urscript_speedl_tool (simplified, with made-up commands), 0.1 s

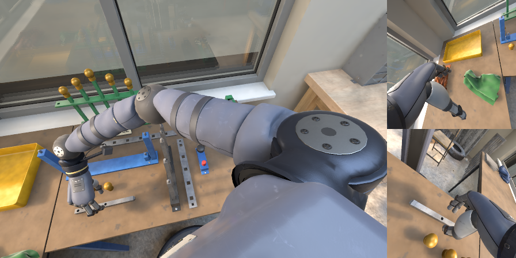R -328 642 160, 0 100 0, 20 0 -98, 39, tips 15 20 125, 24 74 126, 6 73 125, -10 40 66, -21 39 59. L -575 364 -153, 0 100 0, 67 0 -74, 96, tips 15 12 123, 21 -106 124, 4 -106 125, -13 -107 122, -28 -104 102. Base. Head -42 54. Camera 708, 0 81 58, 100 0 0

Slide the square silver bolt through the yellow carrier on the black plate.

right: speedl(in_tool([-0.004, 0.009, 0.004, 0.01, 0.01, -0.03]), a=5)
right: rq_move(151)
right: set_thumb([0.000, 0.000, 0.000])
right: set_index([0.000, 0.000, 0.000])
right: set_middle([0.000, 0.000, 0.000])
right: set_ring([0.000, 0.000, 0.000])
right: set_little([0.000, 0.000, 0.000])
left: speedl(in_tool([0.000, 0.000, 0.000, 0.00, 0.00, 0.00]), a=5)
left: rq_move(0)
left: set_thumb([0.000, 0.000, 0.000])
left: set_index([0.000, 0.000, 0.000])
left: set_middle([0.000, 0.000, 0.000])
left: set_ring([0.000, 0.000, 0.000])
left: set_little([0.000, 0.000, 0.000])
set_base([0.000, 0.000, 0.00])
set_head([0.00, 0.00])
